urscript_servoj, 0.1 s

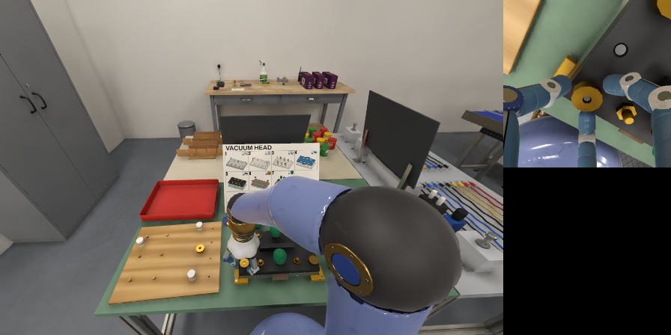R joints -28 5 0 129 0 45 112, 346 154 65, 0 0 -100, 11 -99 0, 35, tips 0 -25 147, 22 13 146, -22 13 147. Torso joints 444. Base. Head -3 36. Camera 28 147 664, 81 -4 -58, -5 -100 0
servoj([-0.4863, 0.0900, 0.0059, 2.2537, 0.0025, 0.7920, 1.9530])
rq_move(192)
set_thumb([0.000, -0.025, 0.147])
set_index([0.022, 0.013, 0.146])
set_middle([-0.022, 0.013, 0.147])
set_torso([0.444])
set_base([0.000, 0.000, 0.0000])
set_head([-0.0501, 0.6237])

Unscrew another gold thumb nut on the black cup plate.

servoj([-0.4913, 0.0884, 0.0004, 2.2554, 0.0056, 0.7897, 2.0502])
set_index([0.022, 0.012, 0.147])
set_base([0.000, 0.000, 0.0001])
